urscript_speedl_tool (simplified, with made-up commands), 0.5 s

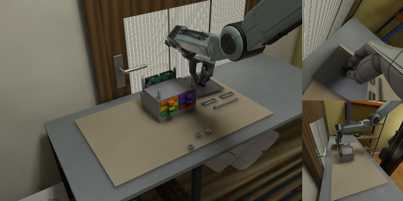R 180 611 1121, 0 100 0, 88 0 48, 7, tips 20 44 148, 31 70 150, 9 69 150, -13 50 70. Base. Camera 654, -3 53 85, 100 6 0

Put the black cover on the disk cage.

speedl(in_tool([0.004, -0.017, -0.160, 0.00, 0.00, -0.38]), a=5)
rq_move(255)
set_thumb([0.000, 0.000, 0.000])
set_index([0.000, 0.000, 0.000])
set_middle([0.000, 0.000, 0.000])
set_ring([0.000, 0.002, -0.002])
set_base([0.000, 0.000, 0.000])
